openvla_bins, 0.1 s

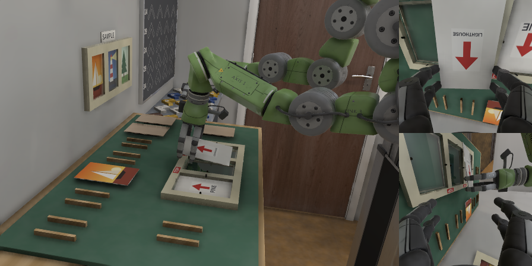R -31 -78 1188, -16 71 -69, 0 -70 -72, 108, tips 18 -62 147, 18 62 147, -18 62 147, -18 -61 147. L -27 35 1041, -15 84 52, -18 50 -85, 96, tips 18 57 147, 18 -55 146, -18 -56 147, -18 57 146. Base. Camera 489, 7 -93 -35

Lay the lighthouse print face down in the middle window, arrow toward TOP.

128 128 128 128 128 128 218 128 128 128 128 128 128 128 128 128 128 128 128 129 130 130 121 127 130 165 128 128 128 128 128 128 128 128 128 128 128 128 128 128 128
